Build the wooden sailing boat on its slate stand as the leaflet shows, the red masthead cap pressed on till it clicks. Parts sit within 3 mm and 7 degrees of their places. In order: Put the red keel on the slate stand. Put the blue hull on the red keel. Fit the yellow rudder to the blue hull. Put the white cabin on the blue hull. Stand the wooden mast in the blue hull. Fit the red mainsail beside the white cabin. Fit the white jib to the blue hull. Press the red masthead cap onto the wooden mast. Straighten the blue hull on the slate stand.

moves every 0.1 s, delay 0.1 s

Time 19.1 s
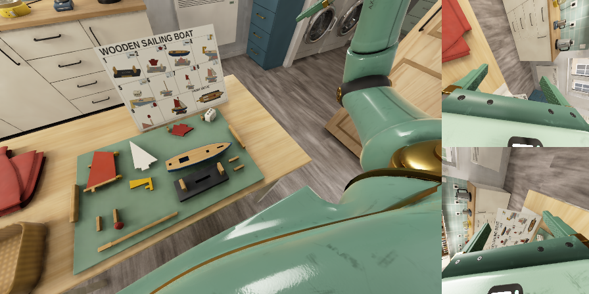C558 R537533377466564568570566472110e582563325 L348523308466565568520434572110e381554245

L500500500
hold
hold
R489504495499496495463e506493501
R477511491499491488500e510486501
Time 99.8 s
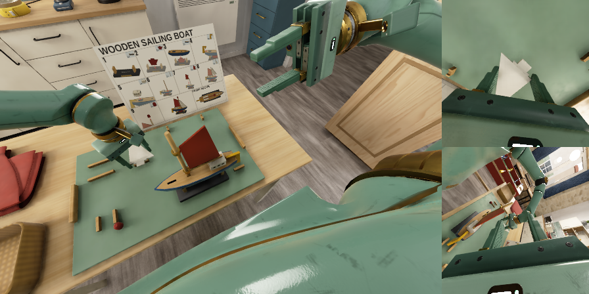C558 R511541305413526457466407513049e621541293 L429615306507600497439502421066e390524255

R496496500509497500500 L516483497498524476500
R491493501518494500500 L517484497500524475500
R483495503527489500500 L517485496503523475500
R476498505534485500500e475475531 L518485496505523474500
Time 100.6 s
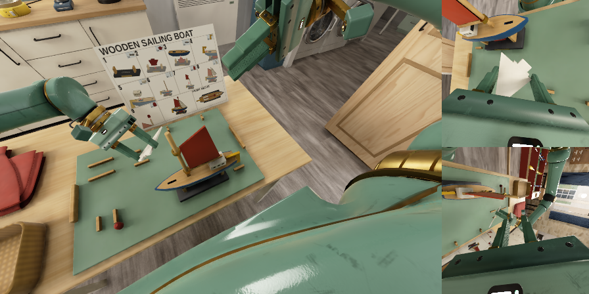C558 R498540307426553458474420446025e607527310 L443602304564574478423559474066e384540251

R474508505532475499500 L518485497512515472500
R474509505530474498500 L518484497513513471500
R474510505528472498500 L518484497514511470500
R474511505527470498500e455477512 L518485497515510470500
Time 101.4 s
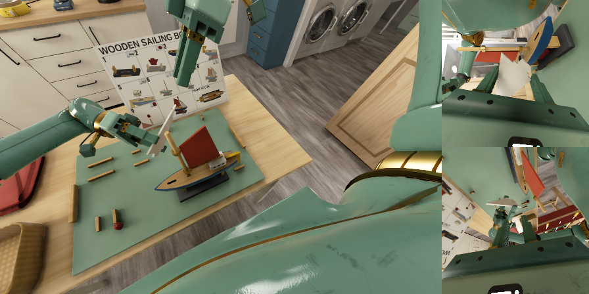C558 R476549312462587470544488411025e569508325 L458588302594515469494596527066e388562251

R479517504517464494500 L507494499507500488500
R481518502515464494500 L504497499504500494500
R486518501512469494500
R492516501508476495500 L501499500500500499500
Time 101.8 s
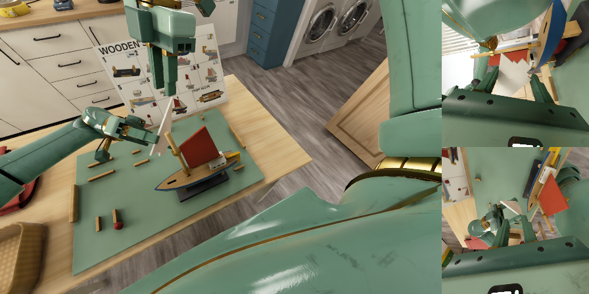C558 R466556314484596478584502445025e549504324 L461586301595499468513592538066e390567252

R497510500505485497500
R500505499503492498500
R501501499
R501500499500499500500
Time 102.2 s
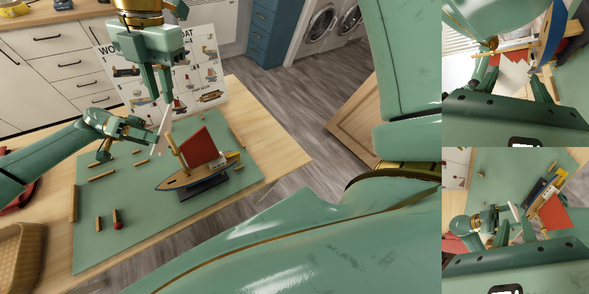C558 R464561314494598484595500468025e540504323 L461586301595498468514591538066e391567252

hold
hold
R497506500499501499500 L500499499
R495514500498501498500
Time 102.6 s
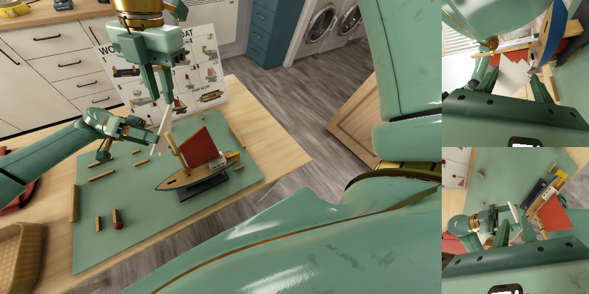C558 R464561314494598484595500469025e540504323 L461586301595498468514591538066e391567252

R496524498
R498530495e495510504
R500526495e496510504
R500517496e499507503
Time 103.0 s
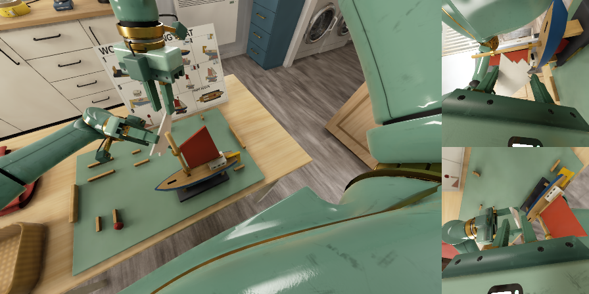C558 R463571313496598482595498469025e537508324 L461585301595498468514591538066e391567251

R500510498e499507503
R500505498e498503501
R500502499
hold
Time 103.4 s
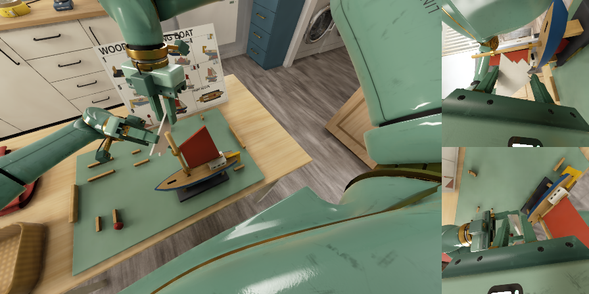C558 R462576312496598482595498468025e536510326 L461585301595498468514591538066e390567252

hold
R500499500500500500474
hold
hold
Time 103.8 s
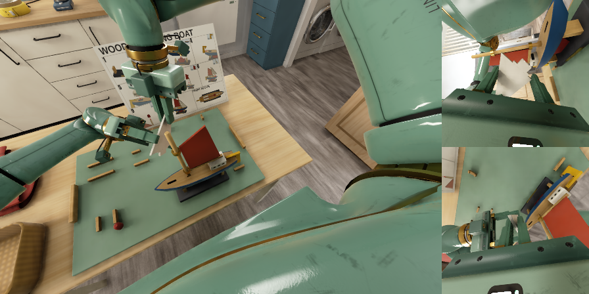C558 R462576312496598482595498469004e536510326 L461585301595499468514591538066e390567252

hold
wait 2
L501500499500500500516
hold
hold
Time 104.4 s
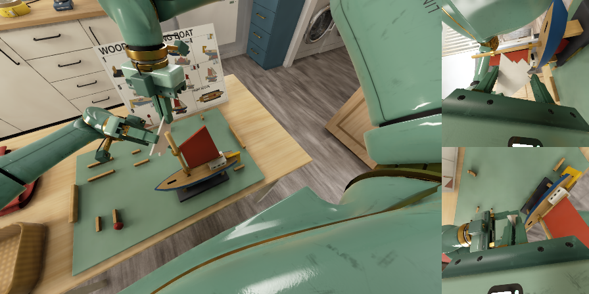C558 R462576312496598482595498469004e536510325 L461585301595499468514591538080e391567252

R501500499 L500499500
L496499501
L490499503
L485500505
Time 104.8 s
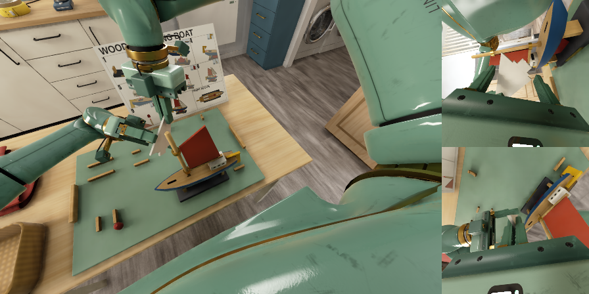C558 R462576312496598482595498468004e536510326 L461585301595499468514591538082e391567252

L481500507
L483500505
L492500502
hold
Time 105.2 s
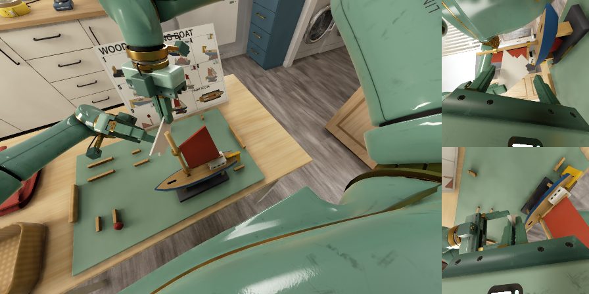C558 R462576312496598482595498468004e537510326 L454586304595499468514591538082e391566253

hold
hold
R501492495503505496500 L493493492502500506500
R502486488506512492500 L484487484505500513500
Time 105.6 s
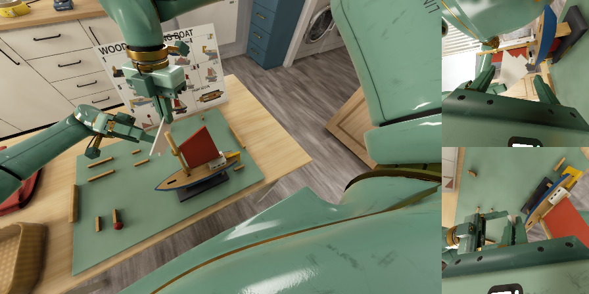C558 R462576312496598482595498468004e536510326 L453586304595499468514591538082e391566253

R503485476509518488500 L471486472507500520500
R504490466511521485500 L462490463509500525500
R504496462514523485500 L456493459509500527500e466459453
R504501461515523486500 L455495458509500527500e472461450
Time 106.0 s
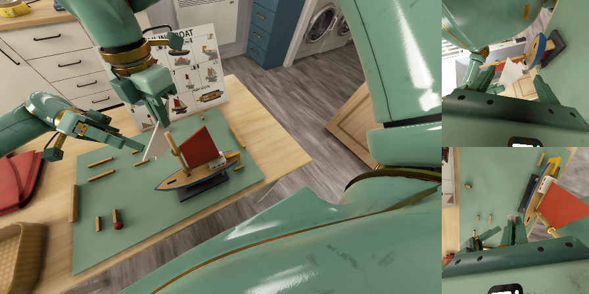C558 R464571303509599494583489446004e529501318 L442581293591527470489588546082e378554240

R504505463516523487500 L454497458509500528500e479466450
R505509465517522488500 L453498459509501528500
R504512472516519491500 L452497459509501527500
R503514481513514494500 L453498460509501527500
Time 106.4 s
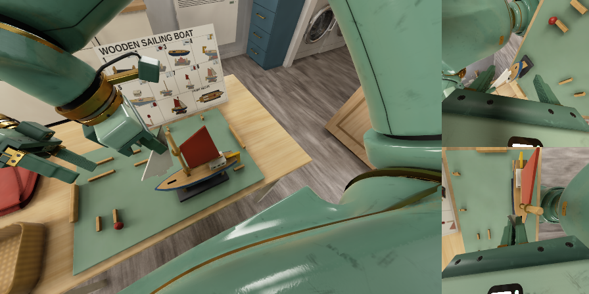C558 R466574288529595511558492419004e513496305 L423580276573564476457570557082e368540219

R501510491508508497500 L461498466507501523500
R501506497504505499500 L470498474505501518500
R501503500 L481499484503501512500
L489500492501500507500
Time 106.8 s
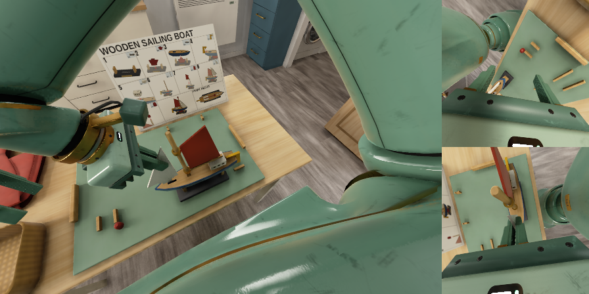C558 R466578283537591519546500411004e506496299 L407579263550585484439548563082e367535199

L495500496
hold
L501499499500501500500
hold
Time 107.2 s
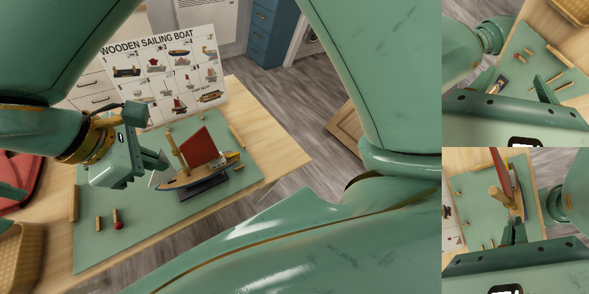C558 R466579283537591519544501410004e506497299 L403579259543589486435541564082e367535196

R501500500
R503503501499500499500
R506505503
R505505503 L500500500
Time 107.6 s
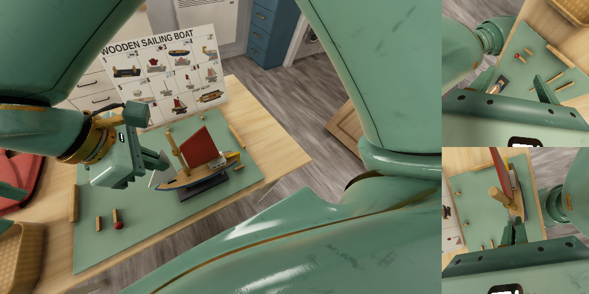C558 R467579283537591519545500410004e506497300 L403579259543589486435541564082e367535196

R502504501
R500504499
R500504499
R502504499
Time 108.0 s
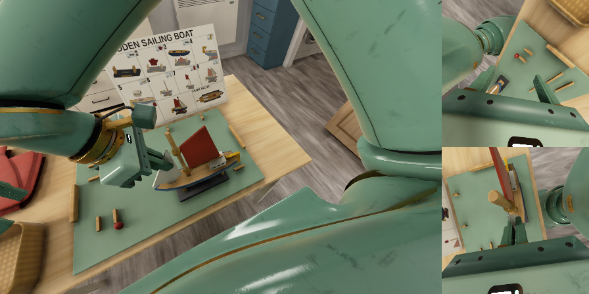C558 R468582284538591518545499410004e506498301 L403579259543589486435541564082e367535196

R503505498
R503505498
R502505498
R501504499
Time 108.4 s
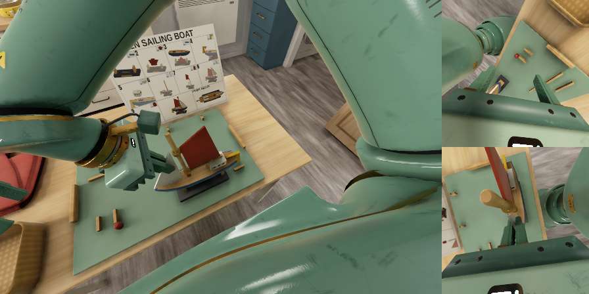C558 R468584283537591518545500410004e506499302 L403579259543589486435541564082e367535196

hold
hold
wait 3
R502500500
hold
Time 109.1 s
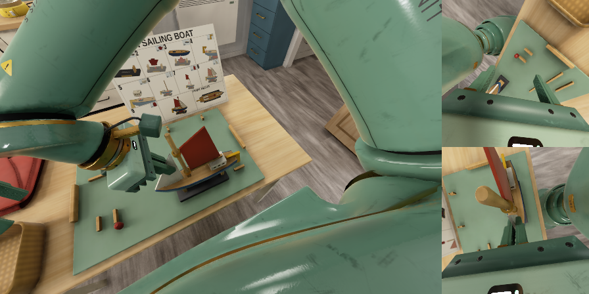C558 R468585283537591518545500410004e505500302 L403579259543589486435541564082e367535196

hold
hold
R502500500500500499513
hold
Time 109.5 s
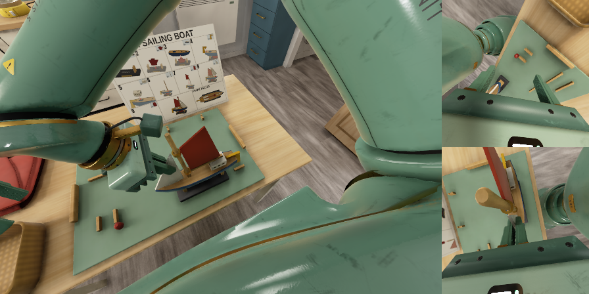C558 R469585283537591518545500410004e505500302 L403579260543589486435541564082e367535196

hold
R500500499
R498497498
R496490498
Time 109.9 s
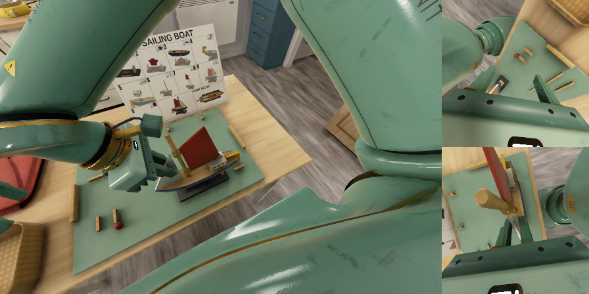C558 R469585283538591518545499410017e505500302 L403579259543589486435541564082e367535196

R494483497 L505501499498498502460
R491477495 L512503498495495506460
R493467497 L519513496492491511468
R498454501 L524528495490487516500
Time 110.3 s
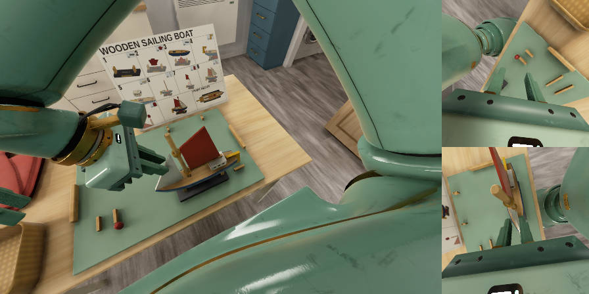C558 R466577282538591518544499410017e505497299 L406581259538591483430540559035e367535198

R506445506500503501500 L527538495489485519500e501502531
R515444513500507502500 L527542496490485519500
R523449520500512503500 L525543496491484520500
R529454525500518503500 L523544496492484521500
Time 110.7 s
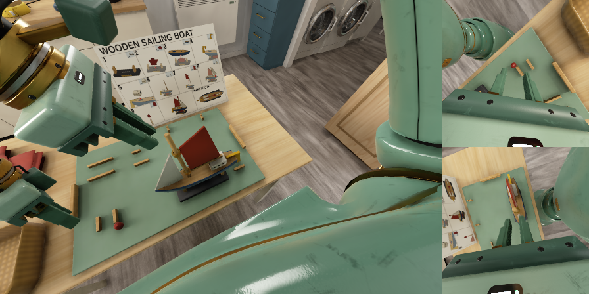C558 R468557284537592516540500409017e515486296 L416595257520595475412528539035e367535210

R535461529500521503500 L518540496494486519500
R538467533500521503500e548493516 L513533497496488515500
R541473535500521502500e549498517 L508524498498491511500
R544479537500521502500e548504518 L503514499499495507500
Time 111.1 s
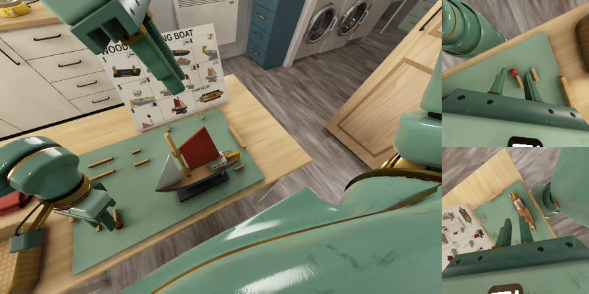C558 R483538298534594504510501400017e535480300 L424613256498594467401504516035e371542228

R545485538500521501500e547507514 L501506500
R546489539500522501500
R546493540500522500500e541509509
R546497540500521499500e537512509
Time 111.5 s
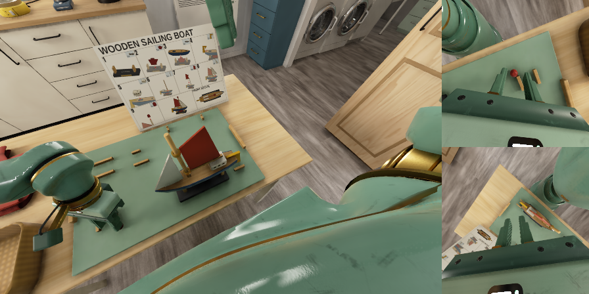C558 R500532313531595495482500402017e555481306 L425616256495594466401500513035e372544231

R546503539499521499500 L500500499
R546508540499521498500e530514506
R545513539499517498500e527517508
R544521537500510498500e525519508
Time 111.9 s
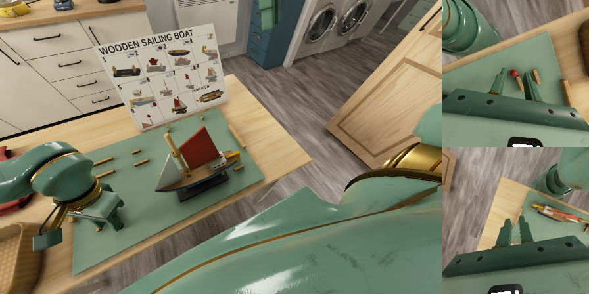C558 R521533332528594483450499414017e570487310 L425616256495594467401500513035e372544231

R537527531500505498500
R526529522e517522511
R514525513e513521511
R507517505
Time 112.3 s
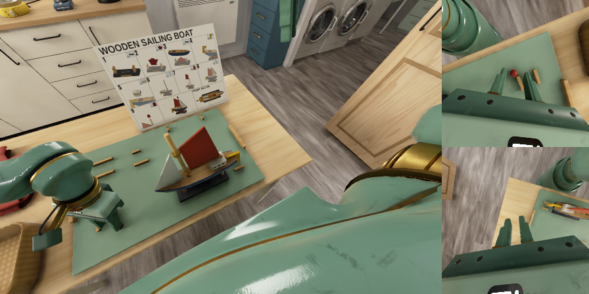C558 R534544344528594480444499417017e579496314 L425616256495594467401500513035e372544231

R502509501501500500500
hold
hold
hold
